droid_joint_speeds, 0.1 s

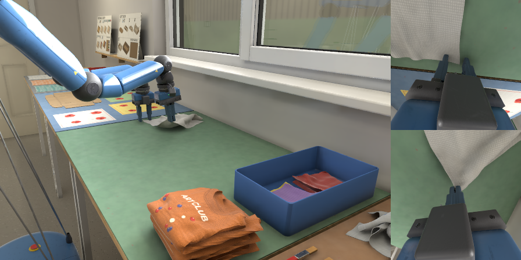R joints -12 34 70 -2 -97 -77, 652 -107 846, 14 -1 -99, 99 -4 14, 2. L joints -10 33 63 0 -95 -85, 628 116 795, 3 0 -100, -100 9 -3, 36. Torso joints 638. Base. Camera 68 -1204 1209, 51 80 -32, 84 -54 0

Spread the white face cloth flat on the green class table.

[0.00, 0.00, 0.00, 0.00, 0.00, 0.00, 0.98, 0.01, -0.03, 0.02, 0.00, 0.01, -0.01, 0.70, 0.000, 0.000, 0.000, 0.00]
